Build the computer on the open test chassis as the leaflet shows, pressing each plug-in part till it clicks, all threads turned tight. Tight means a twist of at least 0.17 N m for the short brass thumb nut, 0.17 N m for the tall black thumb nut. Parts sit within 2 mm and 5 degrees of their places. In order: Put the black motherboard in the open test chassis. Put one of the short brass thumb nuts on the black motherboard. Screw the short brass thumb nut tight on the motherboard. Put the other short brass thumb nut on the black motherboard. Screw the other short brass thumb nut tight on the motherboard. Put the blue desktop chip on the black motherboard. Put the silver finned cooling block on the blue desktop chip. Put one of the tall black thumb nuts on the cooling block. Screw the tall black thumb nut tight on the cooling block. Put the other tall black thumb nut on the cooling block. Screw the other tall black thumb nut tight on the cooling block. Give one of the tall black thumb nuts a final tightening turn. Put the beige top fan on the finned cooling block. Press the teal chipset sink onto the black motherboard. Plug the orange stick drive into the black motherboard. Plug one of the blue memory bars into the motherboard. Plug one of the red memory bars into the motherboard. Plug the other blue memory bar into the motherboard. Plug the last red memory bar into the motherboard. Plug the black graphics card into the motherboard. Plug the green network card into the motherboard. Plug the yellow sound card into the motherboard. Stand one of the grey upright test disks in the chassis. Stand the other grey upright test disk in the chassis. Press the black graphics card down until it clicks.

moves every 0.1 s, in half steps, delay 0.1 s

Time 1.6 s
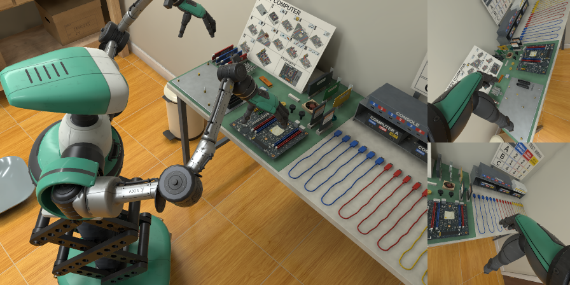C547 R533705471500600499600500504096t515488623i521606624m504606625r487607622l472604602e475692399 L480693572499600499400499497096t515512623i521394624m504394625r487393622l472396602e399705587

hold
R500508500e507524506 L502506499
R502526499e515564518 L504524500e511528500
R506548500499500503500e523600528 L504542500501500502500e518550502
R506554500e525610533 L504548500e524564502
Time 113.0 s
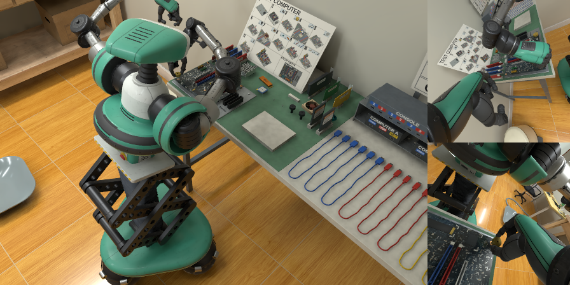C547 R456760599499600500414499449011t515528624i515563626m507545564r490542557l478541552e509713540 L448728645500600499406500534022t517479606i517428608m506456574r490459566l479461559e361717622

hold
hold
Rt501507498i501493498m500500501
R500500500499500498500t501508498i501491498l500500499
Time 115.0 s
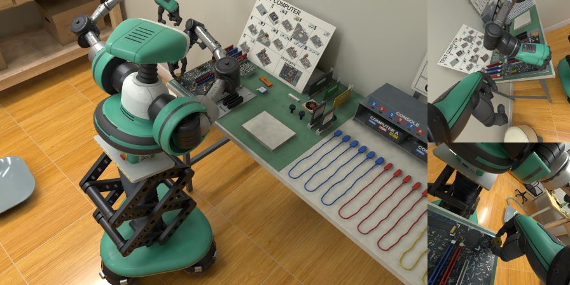C547 R456761600501600499414501449009t515529624i515562626m507545563r490543556l478541551e508714540 L448728645500600499406500534022t517479606i517428608m506456574r490459566l479461559e361717622

hold
hold
hold
hold
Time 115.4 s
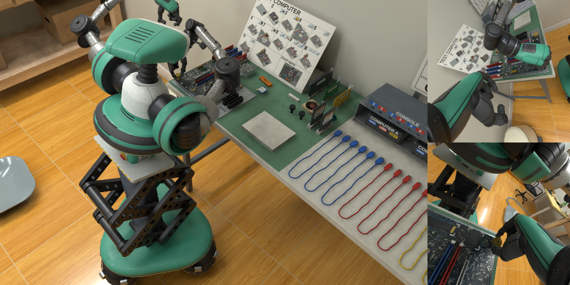C547 R456761600501600499414501449009t515529624i516561625m507545563r489543556l478541551e508714540 L448728645500600499406500534022t517479606i517428608m506456574r490459566l479461559e361717622

hold
R501502497
R504502499
hold
R501502502
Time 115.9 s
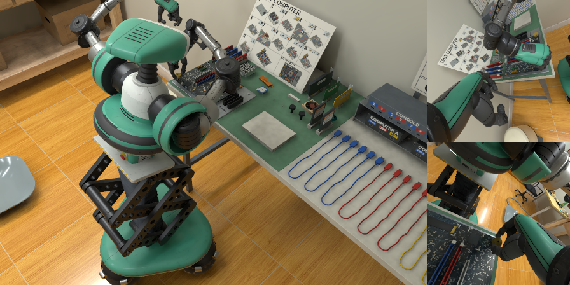C547 R456761599501600499414501449009t515530624i516561625m507545563r489543556l478541551e509714540 L448728645500600499406500534022t517479606i517428608m506456574r490459566l479461559e361717622

R500502504
hold
R499502503
R497502499
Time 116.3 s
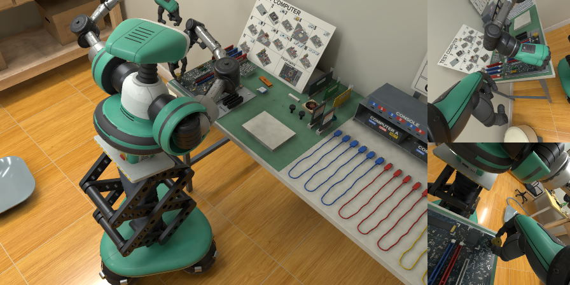C547 R456761600501600499414501449009t515530624i516561625m507545563r489543556l478541551e508714541 L448728645500600499406500534022t517479606i517428608m506456574r490459566l479461559e361717622

R497502499
R497502497
hold
R499502496
